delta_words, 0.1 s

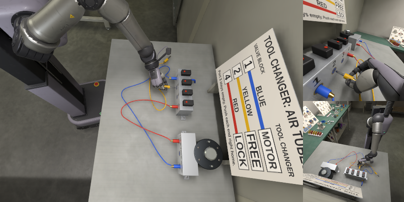R 106 656 325, 58 81 -5, -9 0 -100, 1, tips 13 29 103, 13 49 104, 6 36 54, -8 30 53. Base. Camera 705, 5 93 35, 100 -5 0

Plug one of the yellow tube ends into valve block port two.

R right 7 away 1 tipaway 0 close 1t501514495i502486495m500500500r500500500 B500500500
